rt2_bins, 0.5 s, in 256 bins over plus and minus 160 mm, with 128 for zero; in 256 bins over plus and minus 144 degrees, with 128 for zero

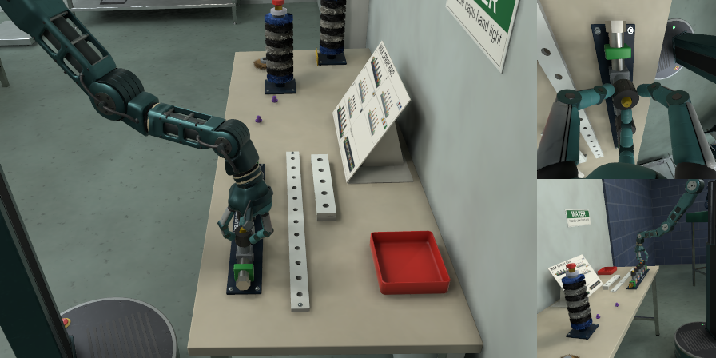R 424 -349 110, -14 20 -97, -56 79 24, 38, tips 0 -29 151, 23 13 152, -23 13 152. Base. Camera 143 -1209 895, 31 75 -58, 92 -40 -3

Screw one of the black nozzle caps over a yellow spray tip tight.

0 127 128 127 128 128 126 222 128 137 125 117 121 123 139 122 123 128 128 128
